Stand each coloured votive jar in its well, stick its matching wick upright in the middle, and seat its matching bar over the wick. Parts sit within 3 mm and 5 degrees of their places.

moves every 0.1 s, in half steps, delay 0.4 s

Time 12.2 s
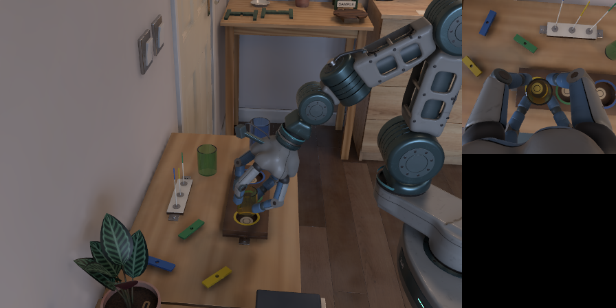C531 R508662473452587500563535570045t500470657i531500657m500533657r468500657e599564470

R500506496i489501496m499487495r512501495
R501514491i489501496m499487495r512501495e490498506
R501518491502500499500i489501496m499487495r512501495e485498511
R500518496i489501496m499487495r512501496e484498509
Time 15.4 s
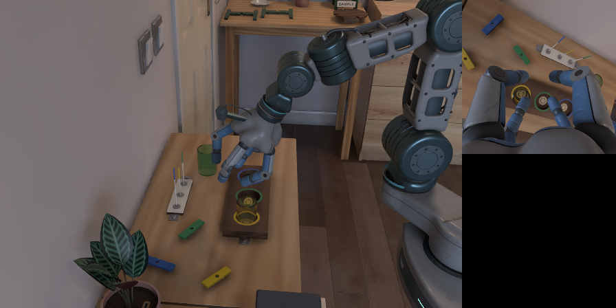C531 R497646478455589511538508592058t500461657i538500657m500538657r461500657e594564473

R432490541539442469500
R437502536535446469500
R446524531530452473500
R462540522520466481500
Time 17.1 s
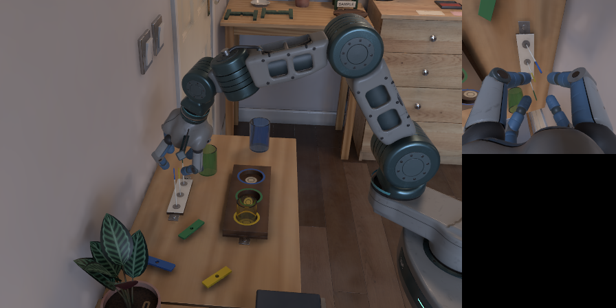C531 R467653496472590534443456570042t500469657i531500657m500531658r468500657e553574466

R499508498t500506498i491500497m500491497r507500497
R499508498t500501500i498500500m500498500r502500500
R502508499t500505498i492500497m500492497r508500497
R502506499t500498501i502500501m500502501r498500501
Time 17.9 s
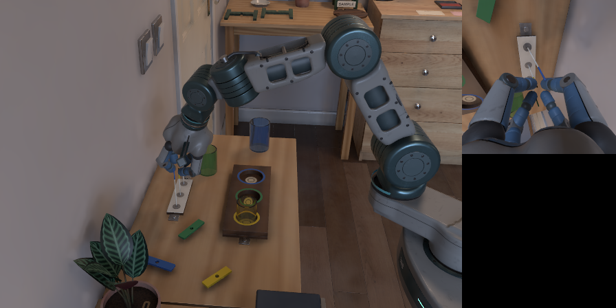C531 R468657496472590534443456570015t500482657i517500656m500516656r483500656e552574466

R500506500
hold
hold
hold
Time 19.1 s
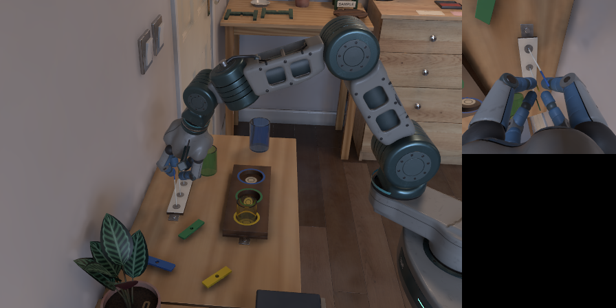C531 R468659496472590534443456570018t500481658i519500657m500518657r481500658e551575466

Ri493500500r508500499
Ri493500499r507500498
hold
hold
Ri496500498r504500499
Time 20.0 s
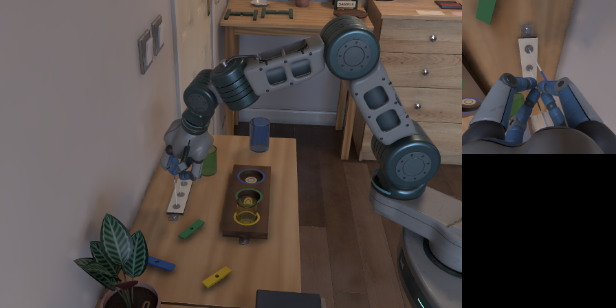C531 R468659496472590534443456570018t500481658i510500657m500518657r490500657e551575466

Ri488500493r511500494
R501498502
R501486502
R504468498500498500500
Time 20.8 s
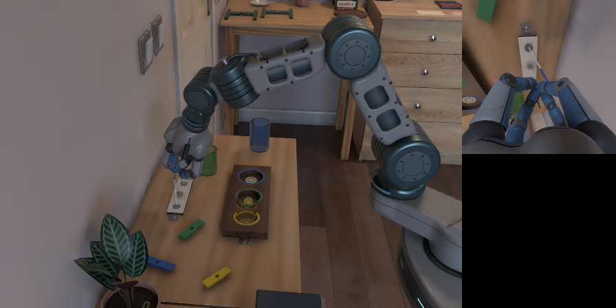C531 R468657496472590534443456570018t500481658i508500656m500518657r492500657e552574467

R605470440499436498500
R607474439499434498500
R603480441499436498500
R595486446499442498500
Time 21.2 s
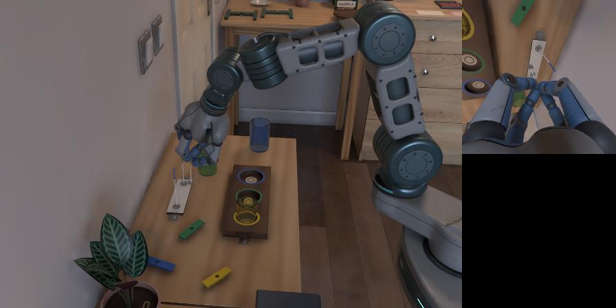C531 R478646489465590527429456554018t500481658i508500656m500518657r492500657e566568467

R568502459499456498500e571502521
R541516474498472496500
R519514488
R505506496497496499500
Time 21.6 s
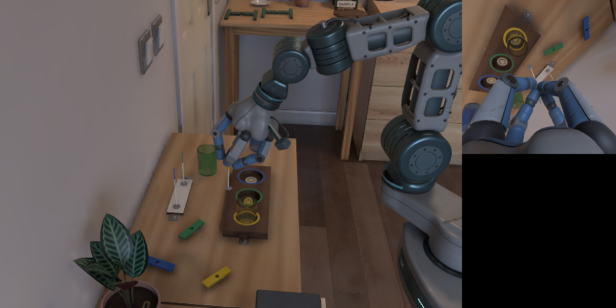C531 R501640476456589509412455516018t500481658i508500656m500518657r492500657e596564473

hold
hold
hold
R498516501501500497500
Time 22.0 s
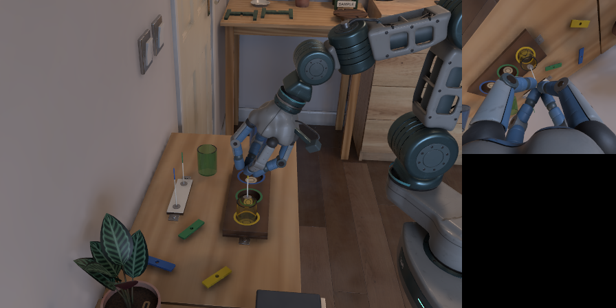C531 R508642471456590501410456500018t500481658i508500656m500518657r492500657e606564475

R498534501
R498552501504500498500
R498558501
R500548500
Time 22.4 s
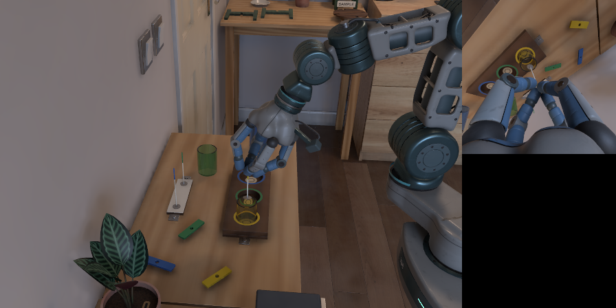C531 R508642471456590500410456500018t500481657i508500656m500518657r492500657e607564475

R500534500
R500522500499500498500
R500516500
R500510500500500500500
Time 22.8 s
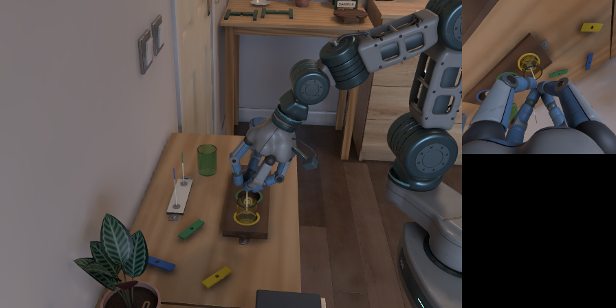C531 R508653472457590501410457499018t500481658i508500656m500518657r492500657e602564475

hold
hold
hold
Ri507500500r493500500
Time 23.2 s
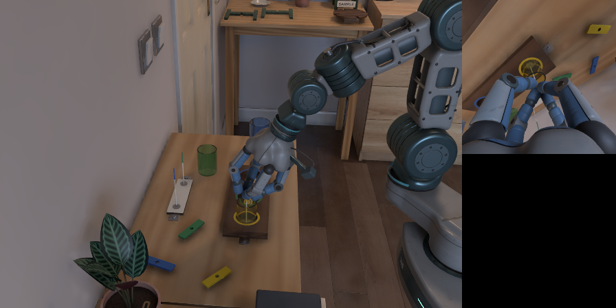C531 R508658472458591501409458500018t500481658i508500656m500518657r492500657e598564475

hold
Ri507500500r493500500
Ri507500500r493500500
Ri507500501r493500501
Ri504500501r495500501
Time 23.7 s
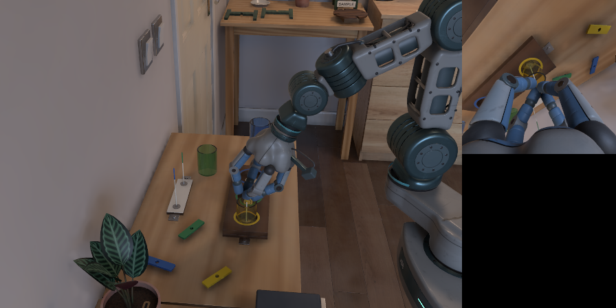C531 R508658472458591501409458500018t500481658i509500656m500518657r491500657e598564475

Ri502500501
hold
hold
R500480500t500490500i509500500m500511500r491500500
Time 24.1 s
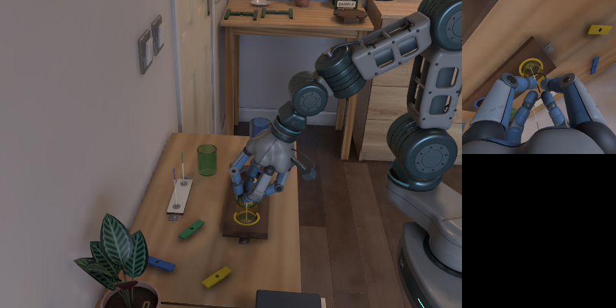C531 R508658472458591501409458500018t500481658i518500656m500518657r483500657e598564475

R498458496498502501500
R495444483487516501500t500492500
R488444466476534499500
R481474449464550497500
R480508439457560494500r499500500
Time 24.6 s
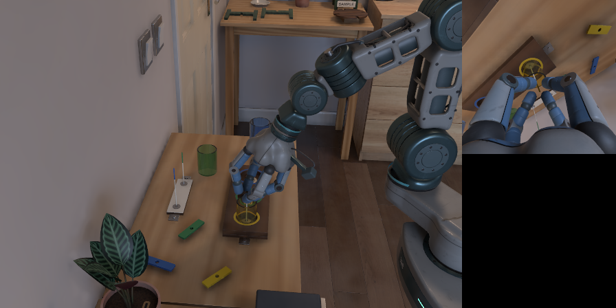C531 R508657472458591501409458500022t500479658i521500657m500520657r478500657e599564475

R477526434454564493500
R477526434453564491500
R477526434453564487500
R477526434455564484500
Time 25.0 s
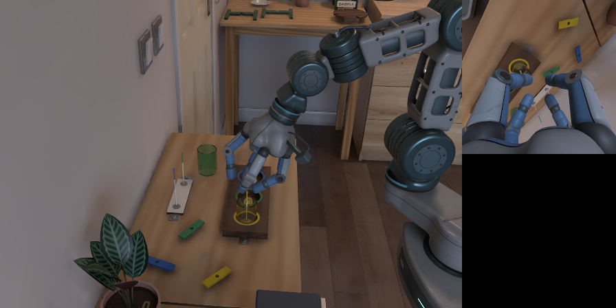C531 R506647465458591496412460527039t500471658i529500657m500529657r471500657e601564474

R477528434456564481500
R478528436457564479500
R480536439460560475500e441506487
R482542445467554477500
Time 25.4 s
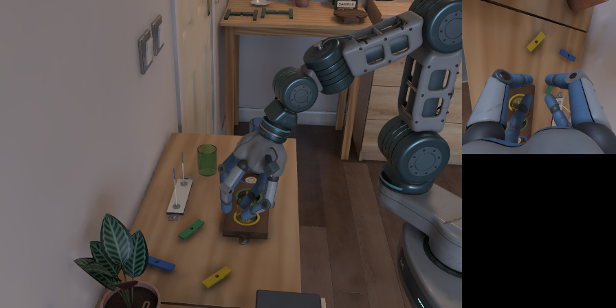C531 R501652450460590485436484575039t500471658i529500657m500529657r471500657e592564471

R489544461478538483500
R493540477487522490500
R497524493494510496500
R500508500
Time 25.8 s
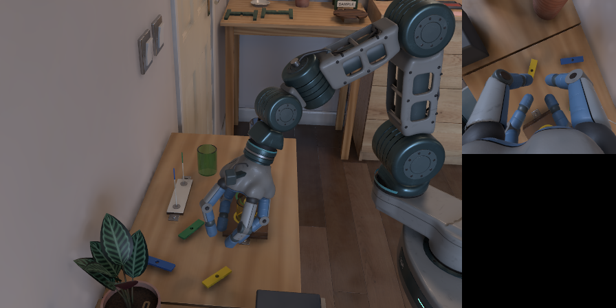C531 R496659436465590474477519596039t500471658i529500657m500529657r471500657e579565467

hold
hold
R501512502
R501522502
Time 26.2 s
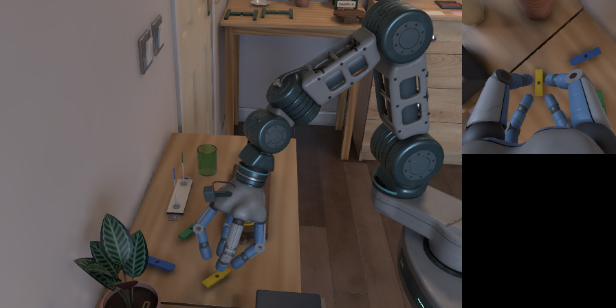C531 R494667430468590470499531595039t500471658i529500657m500529657r471500657e571566465

R500526500
R500522500
R500520500
R500516500
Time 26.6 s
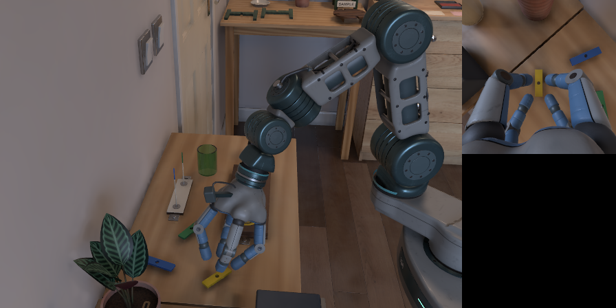C531 R494668430468590470499531595039t500471658i529500657m500529657r471500657e571566465

hold
R500502500
hold
hold
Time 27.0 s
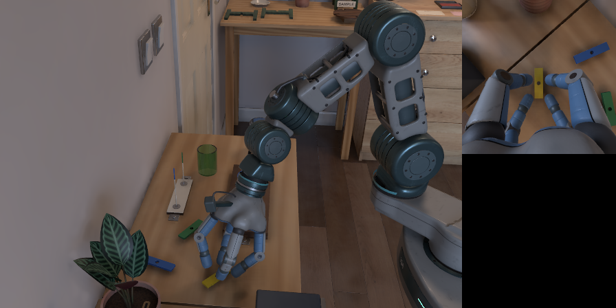C531 R494673430468590470499531595039t500471658i529500657m500529657r471500657e567567464

R500502500t500505500i496500500m500496500r505500500
R500504500
Rt500505500i496500500m500496500
R500504500t500505499i496500500m500496500r504500500
R500502500t500503500i496500500m500501500r499500500
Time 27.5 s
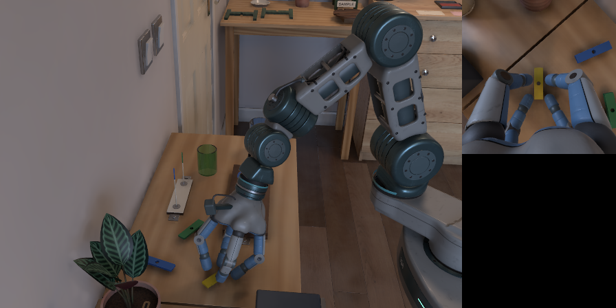C531 R494674430468590470499531595039t500471658i529500657m500529657r471500657e567568464

R500498500500498500500t500501499i499500499m500499499r502500499
R502484504t500502499i496500498m500495498r505500498
R503468512500494500500r506500498
R510452535498484501500t500502499r506500498
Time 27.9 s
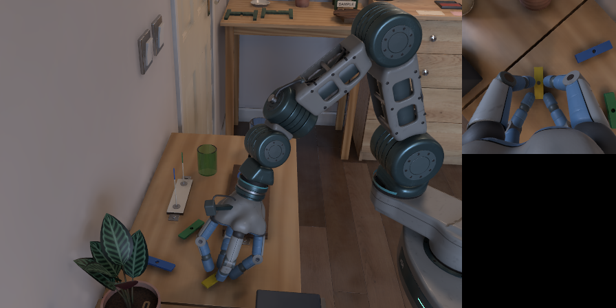C531 R494675430468590470499531595028t500478657i524500657m500525657r476500657e566568464

R515442559498474501500
R523438583500464500500
R527438599500454500500m500495498
R529438607499450498500
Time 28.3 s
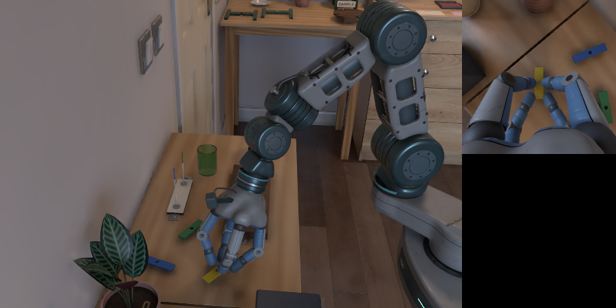C531 R495670432469590469495531595025t500480656i520500656m500524657r477500657e569567465

R528440610499450498500
R529450607499450498500
R528464601499454498500
R519492574500466500500e475524549
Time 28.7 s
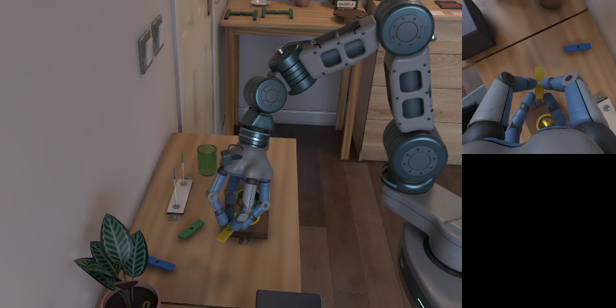C531 R501657450478590462468531590024t500481656i519500655m500524657r478500657e576566474

R511516543500480500500
R507516517499490498500
R502506506
hold
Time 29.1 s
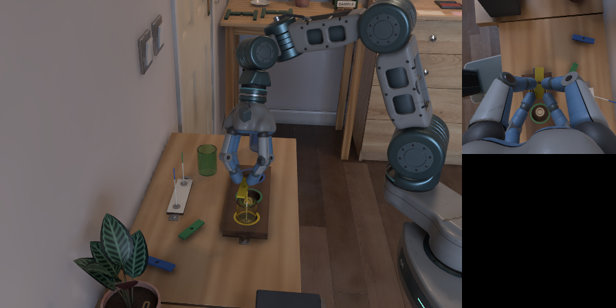C531 R507647472493590457440531574024t500481656i519500655m500524657r478500657e574569485

R500500500
hold
hold
hold
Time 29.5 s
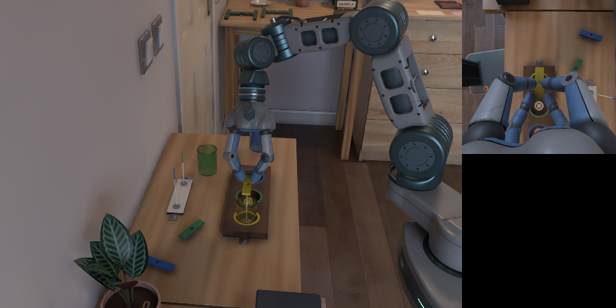C531 R508650475496590456435531570024t500481656i519500655m500524657r478500657e571572490

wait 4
R499514498
R499526498500498500500
R500532500
R500532500
R502530499
R502526499
R500520500
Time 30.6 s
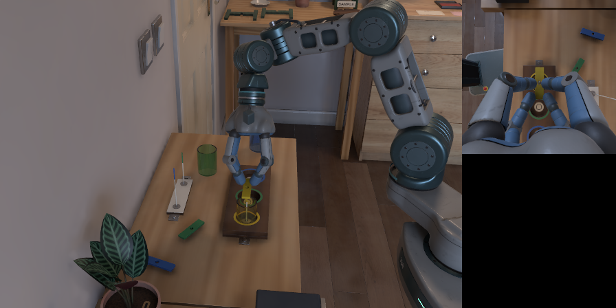C531 R508653475496590456435531569024t500481656i519500655m500524657r478500657e571572490

R500516500
R500508500
hold
hold
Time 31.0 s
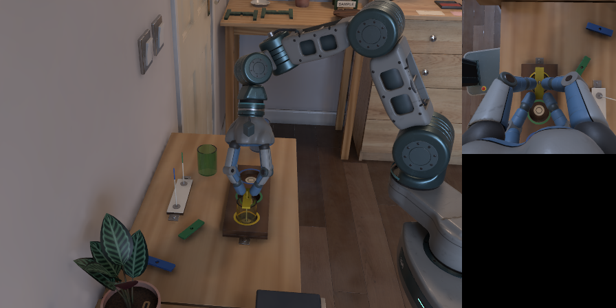C531 R508659475497590456435532569024t500481656i519500655m500524657r478500657e570573490

hold
hold
Rt500499500i501500500m500497499r503500499
R499500498t500494501i506500501m500501500r498500500
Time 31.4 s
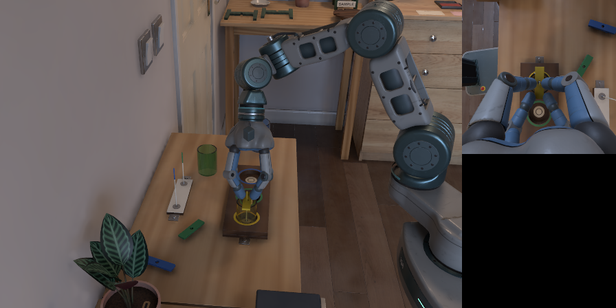C531 R508661475496590456435531569024t500481656i519500655m500524656r478500657e570573491

Rt500490502i510500502m500505501r493500501
Rt500491502i509500502m500506501r493500501
Rm500505501r494500501
Rr497500500
Rt500499500m500501500
Ri501500500
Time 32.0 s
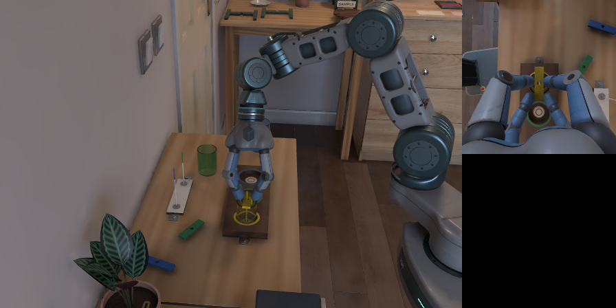C531 R508661475496590456435531569034t500474657i526500657m500527657r473500657e570573490

hold
R500498500
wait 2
R498484505500506500500t500498500i502500500m500502500r499500500
R495470513500514500500t500488500i512500500m500512500r488500500
R487464531498532501500i512500500
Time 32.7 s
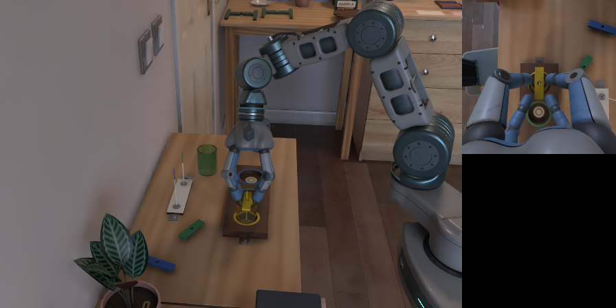C531 R508661475496590456435531569041t500470658i530500657m500530658r469500658e570573490

R480466547498550501500
R474474558496564502500
R473482561496570502500
R472488563496570502500
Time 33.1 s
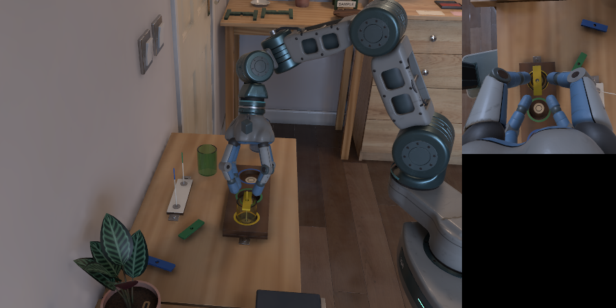C531 R507657477493590456441531574054t500463658i536500658m500536658r464500658e571572490

R471490566499572503500e531490496
R471492566499572503500
R472490563500572504500
R469490562502572504500
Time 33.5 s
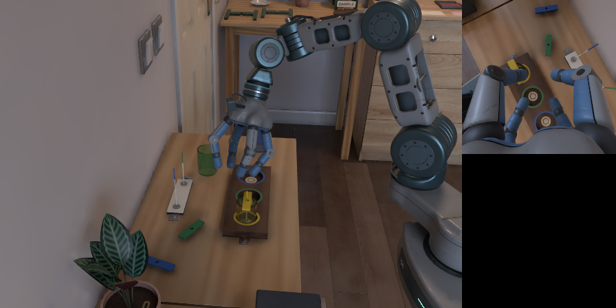C531 R501652490472588463481533592065t500458658i542500657m500542658r458500658e577570491

R469492562501572502500
R469494562502572504500
R468498560502570504500
R471504555503566503500
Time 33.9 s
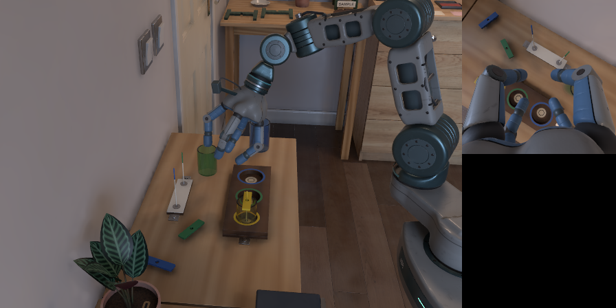C531 R494650504455587481531535588065t500458658i542500657m500542658r457500658e582568489

R473514550503560501500
R480522536503542501500
R489526520503524501500
R497520508503510501500
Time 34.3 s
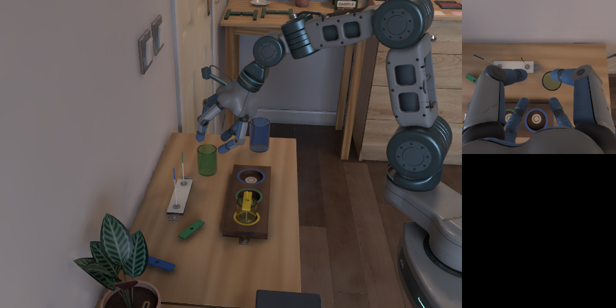C531 R487649519450586506571536561065t500458658i542500657m500542658r457500658e580567485

hold
hold
R499498498500500500500
hold
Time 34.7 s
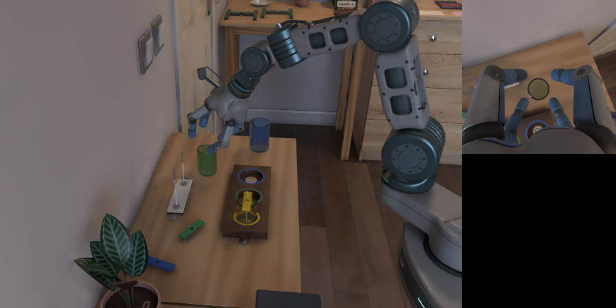C531 R484653526453586521584537540065t500458658i542500657m500542658r457500658e574568483

R500502500
R499520498
R499538498
R499548498
R501550497e484512513
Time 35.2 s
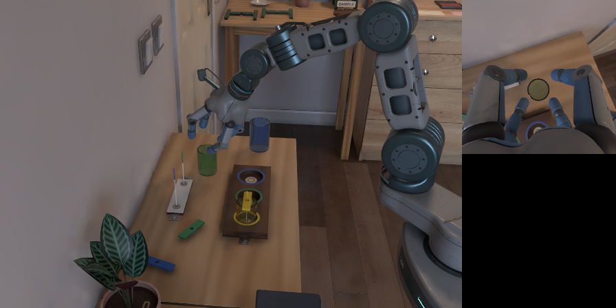C531 R484654526453586521584537539065t500458658i542500657m500542658r457500658e573568483

R502542499e486512512
R502530499e489508509
R499516498e493504505
hold
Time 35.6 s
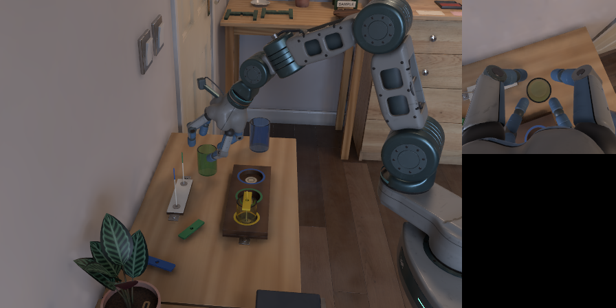C531 R483660526453586521584537539065t500458658i542500657m500542658r457500658e570569484

hold
hold
Rt500506500i495500500m500495500r505500500
hold
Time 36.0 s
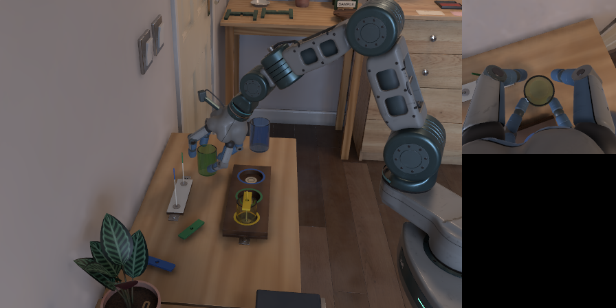C531 R483667525453586521584537540065t500458658i542500657m500542658r457500658e568571486

Rt500506500i495500500m500495500r505500500
Rt500506500i495500500m500495500r505500500
Rt500501500i495500500m500495500r505500500
Rt500502500i499500500m500499500r501500500
Rt500505498i495500498m500494498r505500498
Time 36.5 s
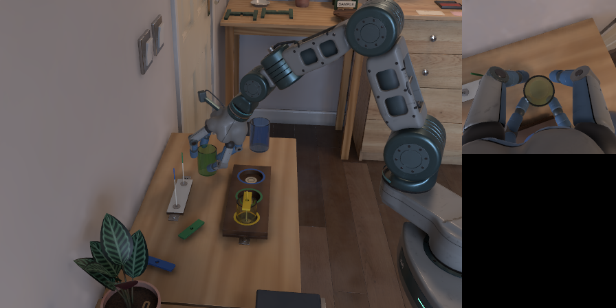C531 R483667525453586521584537539056t500463658i538500657m500538658r461500658e568571486

Rt500509497i490500496m500490496r510500496
Rt500510496i487500495m500486495r513500495
Ri488500496
Rr512500496
hold
R502492499
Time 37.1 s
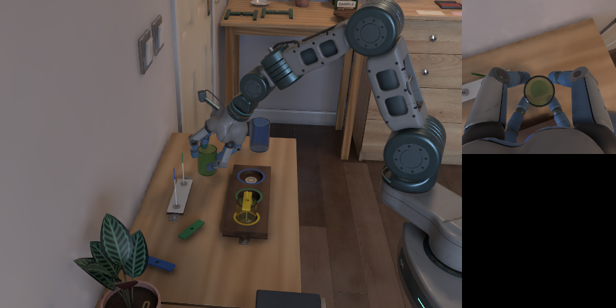C531 R483667525453586521584537540052t500466658i536500657m500536658r464500657e568571486

R503478497
R513464484500498500500
R527456465499494498500
R543460446499490498500
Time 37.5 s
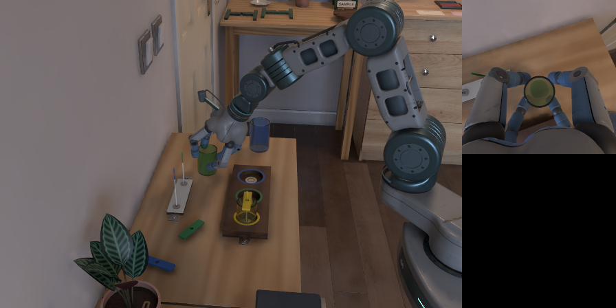C531 R483667525453586521584537539051t500466657i535500657m500536657r465500657e568571486

R556474430499486498500
R564488418499486498500
R565496415498486496500
R563500420498484496500
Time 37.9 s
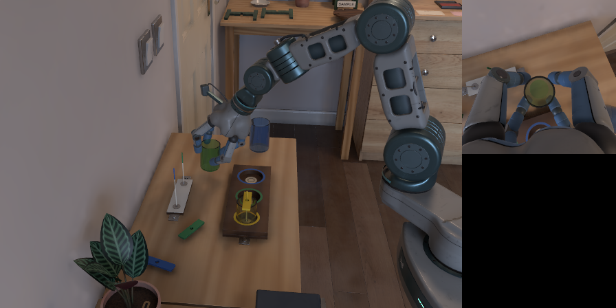C531 R487661522453586520584536541051t500466657i535500657m500536657r465500657e574568483

R557504427498486496500
R546508442498490496500e550502490
R531510459499492498500e533502502
R519510477499496498500e517500506
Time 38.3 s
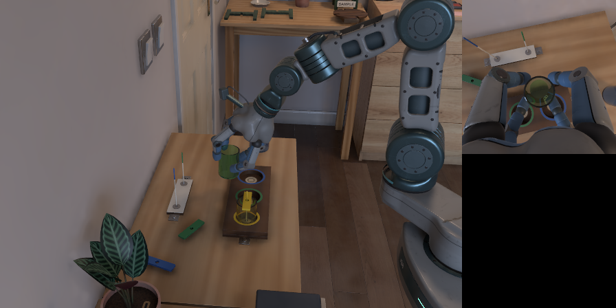C531 R499657505452586515580535549051t500466657i535500657m500536657r465500657e589564475

hold
hold
hold
hold
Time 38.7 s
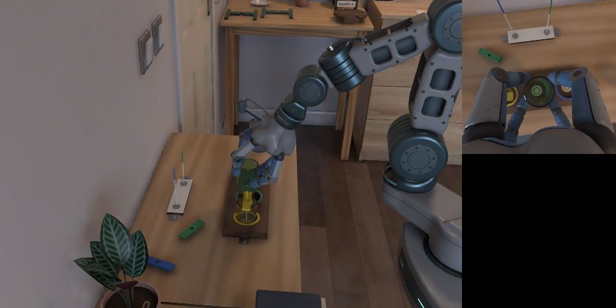C531 R509659492452587511576534556051t500466657i535500657m500536657r465500657e601564472

R499508498
R499518498
R499522498
R500518500e487500512
